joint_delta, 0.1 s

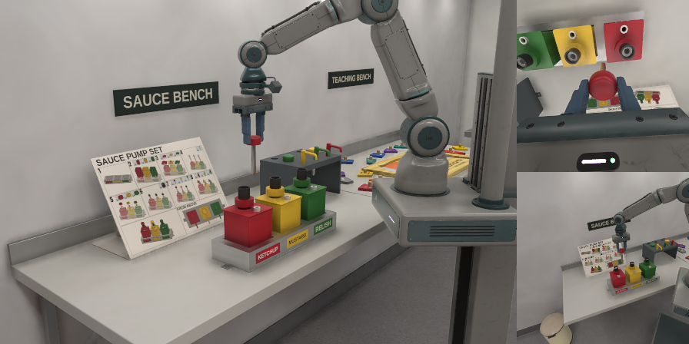R joints 1 18 9 99 -3 63 51, 538 52 320, 0 0 -100, 66 75 0, 40. Torso joints 568. Base. Camera 508 1374 564, 1 -97 -25, -100 -1 -1

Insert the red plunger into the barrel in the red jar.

R474513506494493490529490 B500500500
